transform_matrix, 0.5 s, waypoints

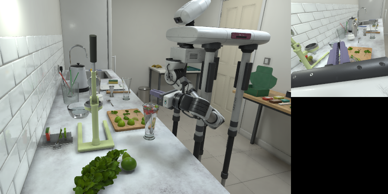R 500 314 1141, 50 -86 5, -86 -50 3, 6. Base. Camera 803 1094 1376, -31 -90 -30, -95 31 4
matrix: 0.003 -0.865 0.502 0.500 0.055 -0.502 -0.863 0.314 0.998 0.030 0.046 1.141; gripper: 0.006
base: 0.000 0.000 0.000

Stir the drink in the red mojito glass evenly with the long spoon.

matrix: -0.040 -0.865 0.500 0.489 0.032 -0.501 -0.865 0.307 0.999 -0.018 0.048 1.141; gripper: 0.000
